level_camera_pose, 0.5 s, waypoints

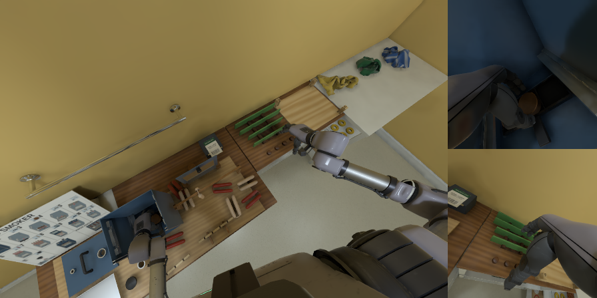R 306 644 289, 0 100 0, -33 0 94, 96, tips 15 -12 123, 26 105 124, 5 106 125, -16 106 122, -40 102 103. L -371 874 -61, -2 100 0, 53 1 -85, 56, tips 15 -11 124, 24 -82 126, 5 -82 125, -11 -40 64, -27 -38 57. Base. Camera 935, 0 93 36, 100 0 0
R576661322500600500467500594096t500500500i500500500m500500500r500500500l500500500 L407718235498600500553501415056t500500500i500500500m500500500r500500500l500500500 B500500500

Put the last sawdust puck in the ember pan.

L417707220498600500553501415056t500501500r500500502l500500501
